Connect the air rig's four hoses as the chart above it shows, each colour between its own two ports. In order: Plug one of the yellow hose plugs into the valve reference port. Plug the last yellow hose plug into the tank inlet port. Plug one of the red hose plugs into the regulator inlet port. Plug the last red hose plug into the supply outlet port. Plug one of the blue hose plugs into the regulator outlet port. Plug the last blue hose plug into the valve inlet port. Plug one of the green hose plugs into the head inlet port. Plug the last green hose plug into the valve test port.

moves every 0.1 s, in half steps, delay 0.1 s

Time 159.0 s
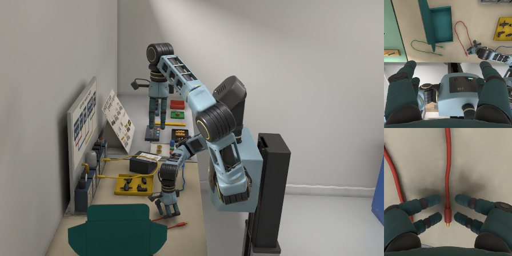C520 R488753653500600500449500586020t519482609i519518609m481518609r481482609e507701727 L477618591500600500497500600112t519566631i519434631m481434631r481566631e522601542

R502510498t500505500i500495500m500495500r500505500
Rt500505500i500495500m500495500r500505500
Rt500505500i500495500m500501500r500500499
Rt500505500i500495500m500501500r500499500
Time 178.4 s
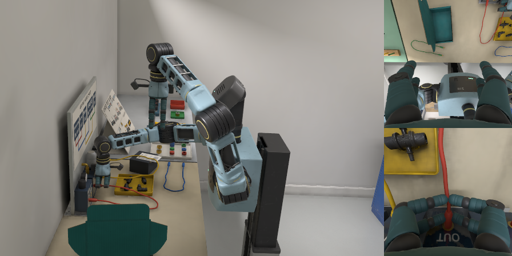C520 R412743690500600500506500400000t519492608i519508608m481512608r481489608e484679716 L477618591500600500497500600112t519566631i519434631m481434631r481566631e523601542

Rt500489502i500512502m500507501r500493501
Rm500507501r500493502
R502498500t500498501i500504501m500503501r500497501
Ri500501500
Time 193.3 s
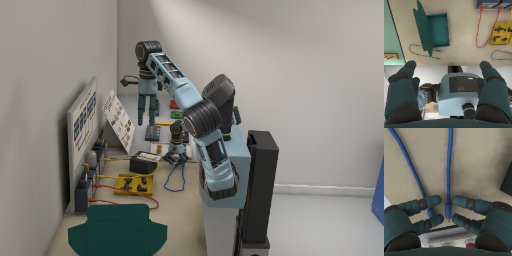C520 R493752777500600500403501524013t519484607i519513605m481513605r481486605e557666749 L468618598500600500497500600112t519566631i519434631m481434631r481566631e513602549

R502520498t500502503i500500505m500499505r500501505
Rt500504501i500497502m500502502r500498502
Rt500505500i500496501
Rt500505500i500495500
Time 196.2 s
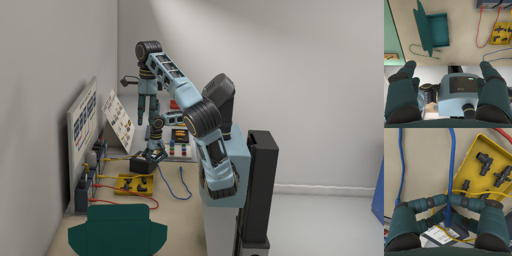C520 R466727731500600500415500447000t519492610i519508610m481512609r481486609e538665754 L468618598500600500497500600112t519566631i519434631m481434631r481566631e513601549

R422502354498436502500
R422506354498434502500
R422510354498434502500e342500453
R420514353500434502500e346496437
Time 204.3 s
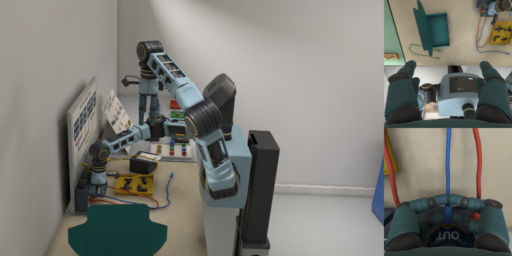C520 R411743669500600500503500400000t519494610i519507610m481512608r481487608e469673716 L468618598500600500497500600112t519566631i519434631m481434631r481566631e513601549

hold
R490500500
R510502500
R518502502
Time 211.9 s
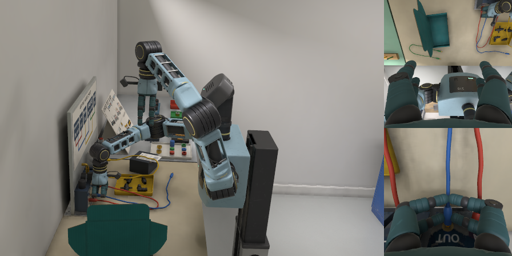C520 R412743669500600501503501400000t519494610i519508610m481512608r481487608e470673718 L468618598500600500497500600112t519566631i519434631m481434631r481566631e513601549

R502498500
hold
hold
hold
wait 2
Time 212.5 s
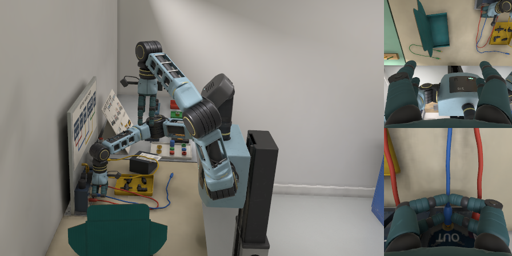C520 R412743669500600501504501400000t519494610i519508610m481512608r481487608e470673718 L468618598500600500497500600112t519566631i519434631m481434631r481566631e513601549

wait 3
R504500499t500502497i500495496m500497498
R506502499t500498499i500500498m500500499r500500499
R508504500t500492500i500507499m500503501r500498501
Rt500490500i500510500m500504501r500497501
Rm500504501r500497501
Rm500504501r500497501
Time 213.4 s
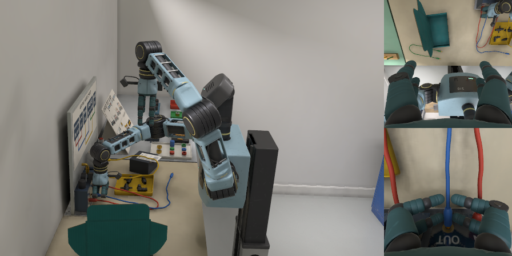C520 R413744669500600501503501400012t519486609i519514609m481515609r481485609e470673718 L468618598500600500497500600112t519566631i519434631m481434631r481566631e513601549

Rm500502500r500499500
hold
R502498498m500499500
R504498499
R509498498500502500500
R508498500
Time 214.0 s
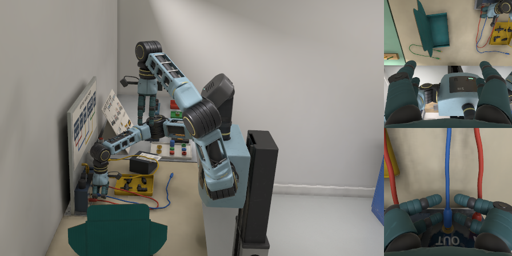C520 R413744669500600500503500400017t519483609i519517610m481517609r481483609e470673718 L468618598500600500497500600112t519566631i519434631m481434631r481566631e513601549

R508498500
R506498499498500500500
hold
hold
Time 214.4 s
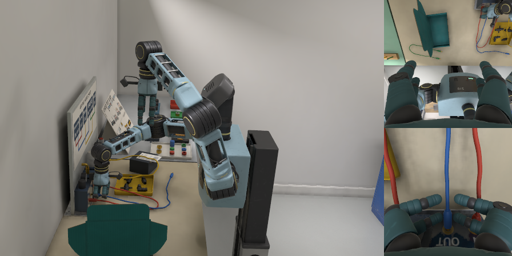C520 R414744669500600500503500400018t519483609i519517610m481516609r481483609e471673719 L468618598500600500497500600112t519566631i519434631m481434631r481566631e513601549

Rt500505500i500495500m500495500r500505500
hold
Rt500505500i500495500m500495500r500505500
Rt500505500i500495500m500501500r500499500
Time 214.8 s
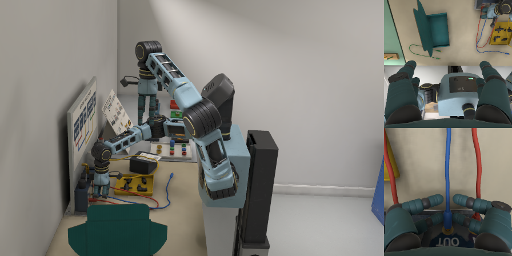C520 R414744669500600500503500400011t519487609i519514610m481514609r481486610e471673719 L468618598500600500497500600112t519566631i519434631m481434631r481566631e513601549

Rt500505500i500495499m500501499
Rt500505500i500495499m500500499r500499499
Rt500505500i500495500
Rt500505500i500495500
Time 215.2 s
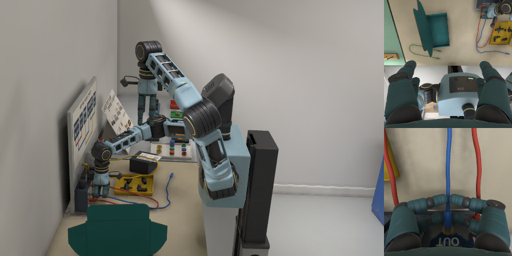C520 R414744669500600500503500400000t519493609i519509609m481514609r481485610e471673719 L468618598500600500497500600112t519566631i519434631m481434631r481566631e513601549

Rt500506500i500495500
Rt500504496i500495495m500495497r500505497
Rt500511489i500483485m500483488r500517488
Rt500517481i500476472m500476477r500524477
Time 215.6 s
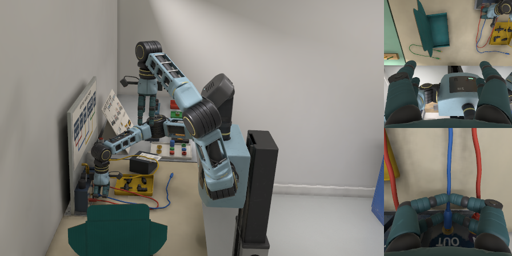C520 R414743669501600500503500400000t519495611i519508611m481514609r481485609e471673719 L468618598500600500497500600112t519566631i519434631m481434631r481566631e513601549

Rt500519479i500474468m500476473r500524473
Rt500518481i500475471m500478476r500523477
Rt500516483i500477474m500480480r500521480
Rt500515485i500478477m500481483r500519483
Rt500514487i500480481m500483486r500517486
Rt500512489i500482484m500486488r500515489
Rt500510491i500485487m500488491r500512491
Rt500509493i500487490m500491494r500510494
Rt500507495i500490493m500494496r500507496
Rt500505497i500493496m500496498r500504498
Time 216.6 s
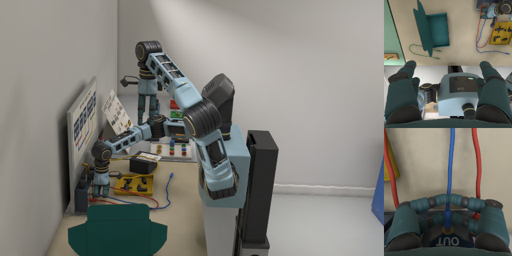C520 R414743669500600500503500400000t519494610i519508610m481511608r481488608e471673719 L468618598500600500497500600112t519566631i519434631m481434631r481566631e513601549

Ri500494496m500497498r500503498
R496500499
R488498499
R480498500
R474498498t500504496
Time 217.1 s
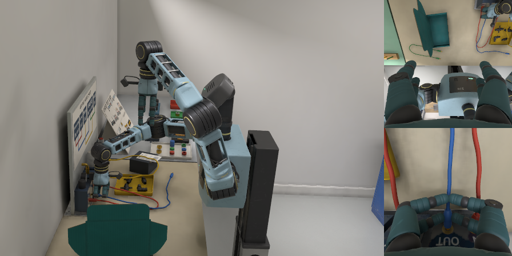C520 R414743669501600500503500400000t519495611i519508611m481512609r481487609e471673719 L468618598500600500497500600112t519566631i519434631m481434631r481566631e513601549

R469500499
R467500499m500496498
R471502500
R482500500
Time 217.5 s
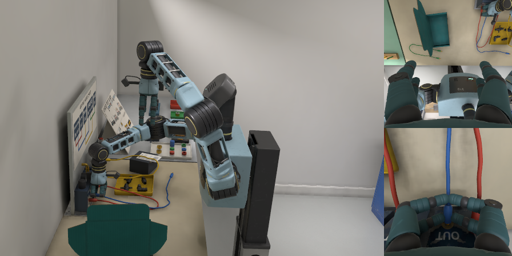C520 R411743669500600500503500400000t519495610i519507610m481512608r481487608e469674716 L468618598500600500497500600112t519566631i519434631m481434631r481566631e513602549

R502502500
R520502500
R527502500
R527502500
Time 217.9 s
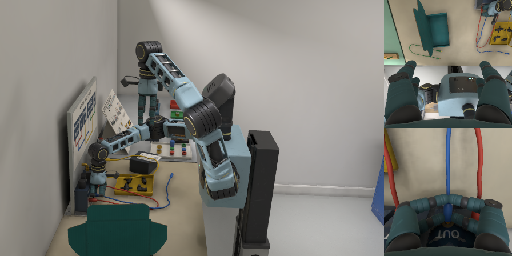C520 R411743669500600499503499400000t519495610i519507610m481512608r481487608e469674716 L467618598500600500497500600112t519566631i519434631m481434631r481566631e513602549

hold
R522500501
hold
hold
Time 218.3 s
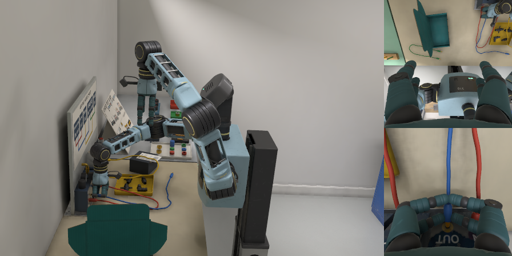C520 R413743669500600500503500400000t519495610i519507610m481512608r481487608e471674719 L467618598500600500497500600112t519566631i519434631m481434631r481566631e513601549

hold
hold
L500500498
R502498498
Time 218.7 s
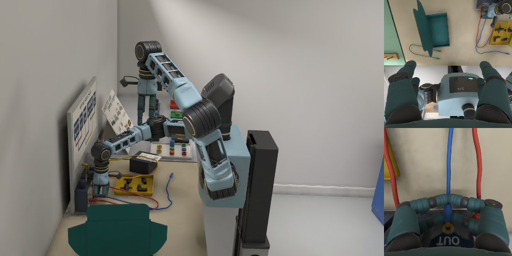C520 R414743669501600500503500400000t519495610i519507610m481512609r481487608e471674719 L467618598500600500497500600112t519566631i519434631m481434631r481566631e513601549

hold
R508498500
R518500504
R531502509
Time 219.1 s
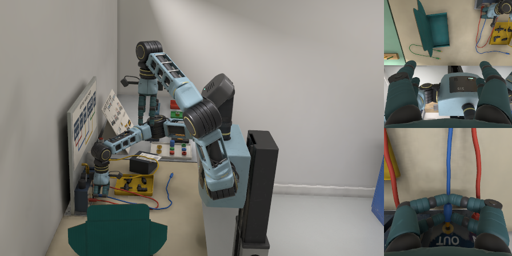C520 R414743669500600500503500400000t519495610i519507610m481512609r481487608e471674719 L468618598500600500497500600112t519566631i519434631m481434631r481566631e513601549

R543506511
R548510513
R550518515502500500500e522498531
R548524517
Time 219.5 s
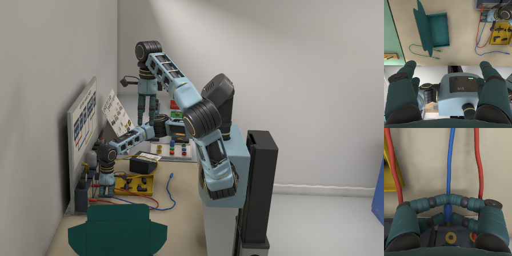C520 R421745671500600500503500400000t519495610i519507610m481512609r481487608e474674723 L468618598500600500497500600112t519566631i519434631m481434631r481566631e513601549

R544532516
R536538512
R527540508
R520538504
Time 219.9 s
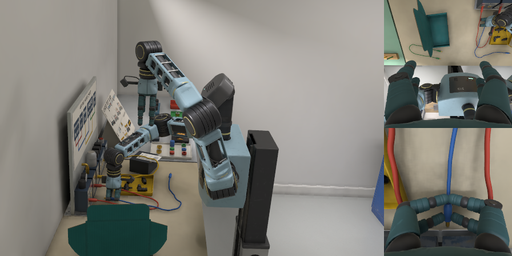C520 R427750674500600500503500400000t519495610i519507610m481512609r481487608e477675728 L468618598500600500497500600112t519566631i519434631m481434631r481566631e513601549

R512532503
R508524502t500503498i500496497m500497498
Rt500496499i500503498m500502499r500499500
R502504500t500487499i500511499m500507500r500494500
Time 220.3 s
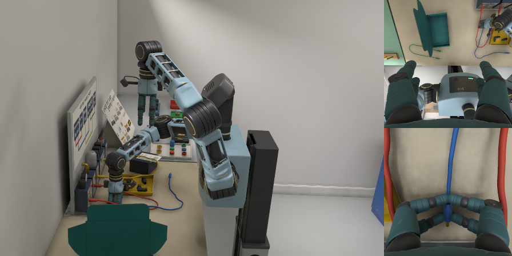C520 R429755674500600501503500400000t519495609i519507610m481512608r481487608e478677728 L468618598500600500497500600112t519566631i519434631m481434631r481566631e513601549

Rt500484500i500514500m500509501r500492501
Ri500514501m500508501r500492501
Ri500507500
Rm500502500r500498500
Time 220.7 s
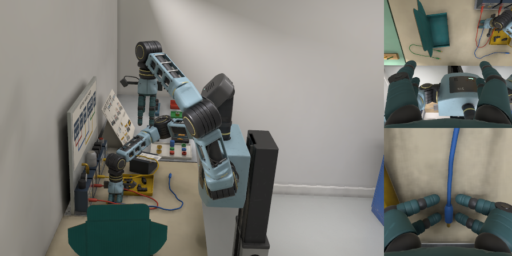C520 R429756674500600500503500400025t519479609i519520609m481520609r481480609e478677728 L468618598500600500497500600112t519566631i519434631m481434631r481566631e513601549

hold
hold
hold
R500496498
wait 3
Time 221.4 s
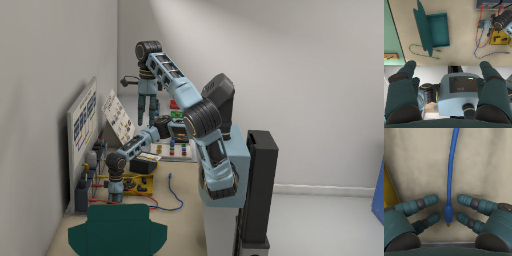C520 R429755674500600500503500400027t519478609i519522609m481521609r481479609e478677728 L468618598500600500497500600112t519566631i519434631m481434631r481566631e513601549

R511498498
R519500498500502502500t500505500i500495500m500495500r500505500
R523502499
R521504498t500505500i500495500m500495500r500505500
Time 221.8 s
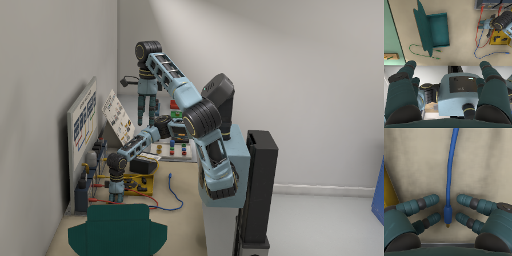C520 R430755674500600500502500400022t519481609i519520609m481519609r481481609e478677729 L468618598500600500497500600112t519566631i519434631m481434631r481566631e513601549

R515504499t500505500i500495500m500495500r500505500
Rt500505500i500495500m500495500r500505500
Rt500505500i500495500m500495500r500505500
Rt500505500i500495500m500501500r500500501
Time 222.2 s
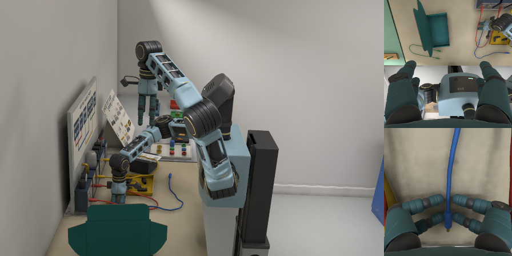C520 R432756674499600500502500400012t519486609i519514609m481515609r481486609e479677730 L468618598500600500497500600112t519566631i519434631m481434631r481566631e513601549

Rt500505500i500495500m500501500r500499500
R502500498t500505500i500495500
Rt500505500i500495500
Rt500502500i500499500r500501500
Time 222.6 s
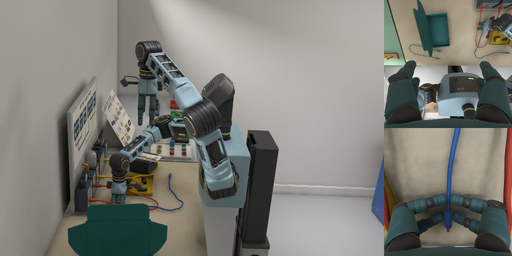C520 R432756674499600500502500400002t519491610i519510609m481515609r481486609e479677730 L468618598500600500497500600112t519566631i519434631m481434631r481566631e513601549

Rt500508494i500488491m500488492r500512492
Rt500514486i500479479m500478481r500522481
Rt500518480i500475470m500475473r500525473
hold
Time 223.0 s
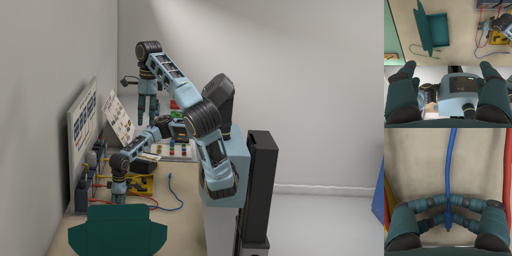C520 R432756674500600500502500400001t519492610i519509609m481513608r481489608e479677730 L468618598500600500497500600112t519566631i519434631m481434631r481566631e513601549

Ri500476472r500523475
hold
hold
R502484498t500517482
R502466498
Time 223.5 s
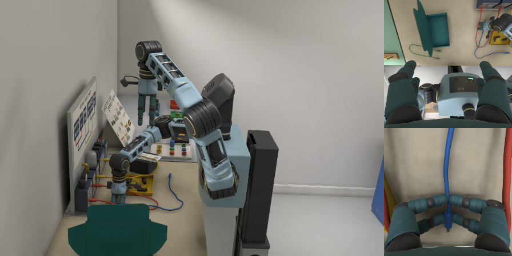C520 R432756674499600500502500400000t519493609i519509609m481512608r481490608e479677730 L468618598500600500497500600112t519566631i519434631m481434631r481566631e513601549

R497444497
R491430494500498500500
R477436485500496498500
R464450478500494498500
